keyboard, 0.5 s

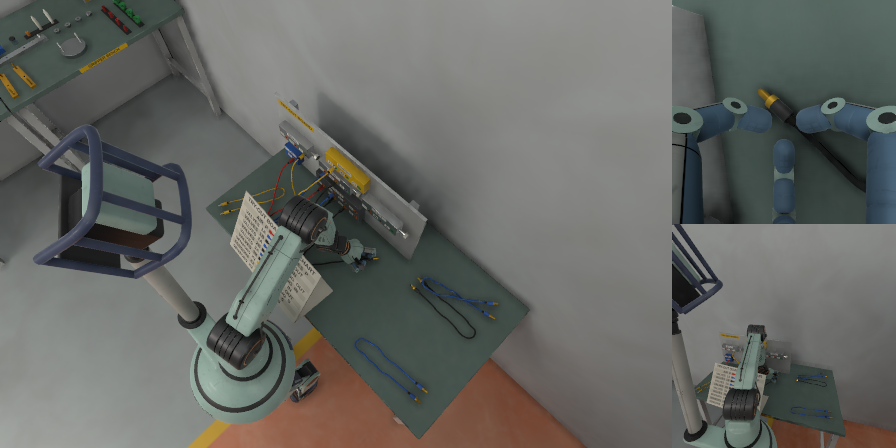R 88 1490 555, 58 81 4, -81 58 -6, 23, tips 0 -19 132, 17 10 132, -17 10 133. Base. Camera 2278, -2 90 43, 100 2 0

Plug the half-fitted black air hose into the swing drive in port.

> d9 f13 w5 e1
